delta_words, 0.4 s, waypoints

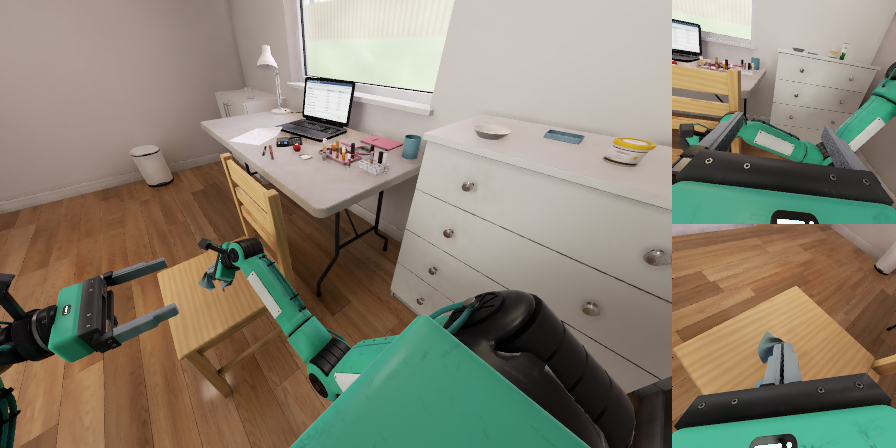R -407 578 488, -76 62 20, -5 -36 93, 2. L -299 326 239, 79 8 61, 61 2 -79, 110. Camera 1178, 0 62 79, 100 0 0

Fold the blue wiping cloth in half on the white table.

R right 0 tipaway 0 close 2 L right 0 tipaway 0
